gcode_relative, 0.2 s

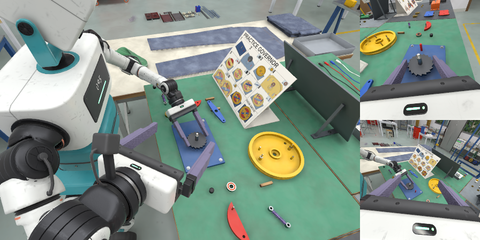R 369 -204 388, 48 77 -42, 87 -49 9, 128. L 453 32 40, 43 -74 -51, -87 -50 -1, 87. Base. Camera 359 -446 735, 3 65 -76, 100 -5 0

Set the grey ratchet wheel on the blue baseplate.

T2 G91 G1 X0.1 Y-1.1 Z-0.6 A0.0 B0.0 C0.0 S102.5
